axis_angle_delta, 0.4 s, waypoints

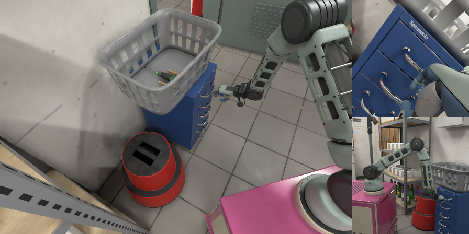R 875 49 513, 22 23 -95, 67 67 32, 12, tips 15 22 91, 14 56 91, 5 37 62, -8 34 56, -18 33 50. Camera 266 420 1343, 55 -11 -83, -25 -97 -4

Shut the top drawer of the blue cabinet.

position: -2.9 -3.4 1.0; rotation: -0.53 0.56 -0.63 1.0; gripper: 3.6; thumb: -0.2 -1.5 0.2; index: -0.2 1.7 0.3; middle: 0.0 0.0 0.0; ring: 0.0 0.0 0.0; little: 0.0 0.0 0.0
